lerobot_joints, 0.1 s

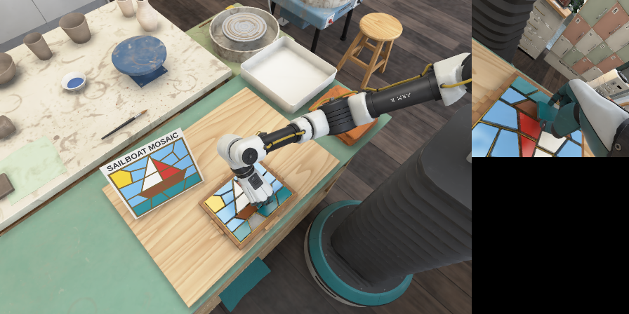R joints 27 38 69 72 -106 -93, 428 -409 66, -1 3 -100, 1 100 3, 19, tips 15 22 124, 15 68 125, 7 45 63, -10 42 56, -22 41 51. Torso joints 460. Base. Camera 701 -212 924, -32 -37 -87, -74 68 -1
{"j1.pos": 27.0, "j2.pos": 37.6, "j3.pos": 68.9, "j4.pos": 72.5, "j5.pos": -105.7, "j6.pos": -93.5, "grip.pos": 20, "thumb_x.pos": 15.3, "thumb_y.pos": 21.9, "thumb_z.pos": 124.5, "index_x.pos": 14.6, "index_y.pos": 67.6, "index_z.pos": 125.4, "middle_x.pos": 6.9, "middle_y.pos": 44.8, "middle_z.pos": 62.6, "ring_x.pos": -9.9, "ring_y.pos": 42.1, "ring_z.pos": 56.2, "little_x.pos": -21.8, "little_y.pos": 41.3, "little_z.pos": 51.0, "t1.pos": 460.2, "forward.pos": 0.0, "left.pos": 0.0, "turn_left.pos": 0.0}

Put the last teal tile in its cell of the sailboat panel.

{"j1.pos": 31.0, "j2.pos": 32.8, "j3.pos": 66.5, "j4.pos": 67.1, "j5.pos": -101.8, "j6.pos": -87.5, "grip.pos": 4, "thumb_x.pos": 16.2, "thumb_y.pos": 37.4, "thumb_z.pos": 121.3, "index_x.pos": 16.7, "index_y.pos": 52.7, "index_z.pos": 121.5, "middle_x.pos": 6.9, "middle_y.pos": 44.9, "middle_z.pos": 62.6, "ring_x.pos": -9.9, "ring_y.pos": 43.5, "ring_z.pos": 55.5, "little_x.pos": -21.7, "little_y.pos": 41.9, "little_z.pos": 51.2, "t1.pos": 460.2, "forward.pos": -0.1, "left.pos": 0.0, "turn_left.pos": 0.0}
